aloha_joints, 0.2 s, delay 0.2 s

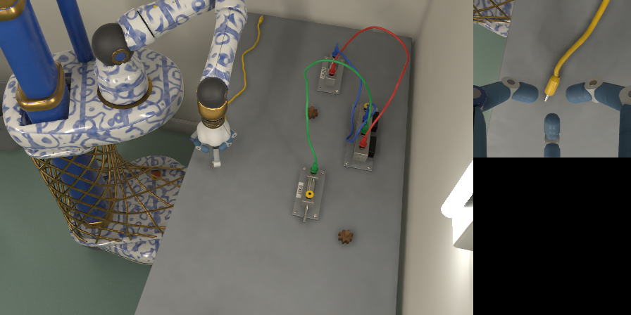R joints -20 73 -86 133 -101 -75 100, 296 -228 36, -1 0 -100, 87 -50 -1, 33, tips 0 -25 133, 21 12 132, -21 12 133. Torso joints 525. Base. Camera 243 -1046 1174, 8 57 -82, 99 -14 0
[-0.356, 1.267, -1.498, 2.317, -1.761, -1.313, 1.741, 0.23, 0.000, -0.025, 0.133, 0.021, 0.012, 0.132, -0.021, 0.012, 0.133, 0.525, 0.000, 0.000, 0.000]

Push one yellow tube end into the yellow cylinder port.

[-0.352, 1.296, -1.418, 2.310, -1.688, -1.275, 1.737, 0.24, 0.000, -0.025, 0.133, 0.022, 0.013, 0.132, -0.021, 0.013, 0.133, 0.525, 0.000, 0.000, 0.000]
